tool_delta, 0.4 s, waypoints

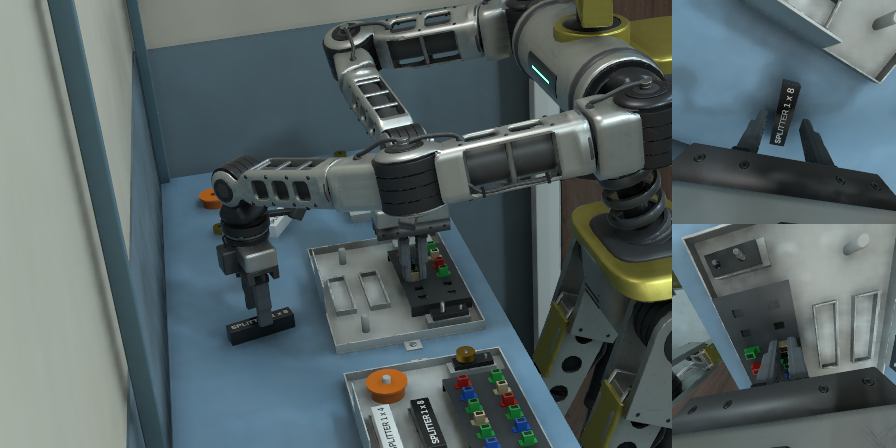R 37 861 1494, 0 100 0, -99 0 -16, 12. L -198 854 1410, 0 100 0, 39 0 -92, 46. Base. Camera 897, -4 46 89, 100 10 0

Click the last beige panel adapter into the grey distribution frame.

R500500499500500500510 L500500499 B500500500
